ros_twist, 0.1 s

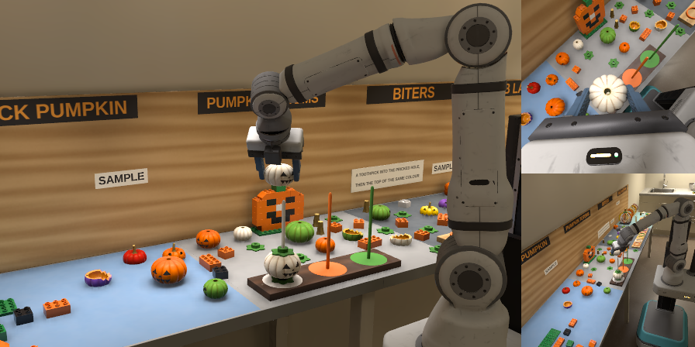R 204 -394 1067, -40 -43 -81, -73 69 0, 65. Base. Camera 867 586 1334, -52 -83 -22, -85 53 1

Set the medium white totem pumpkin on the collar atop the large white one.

twist: {linear: {x: -0.018, y: 0.006, z: -0.060}, angular: {x: -0.01, y: 0.00, z: -0.19}}
gripper: {position: 0.060}
cmd_vel: {linear: {x: 0.000, y: 0.000}, angular: {z: 0.00}}
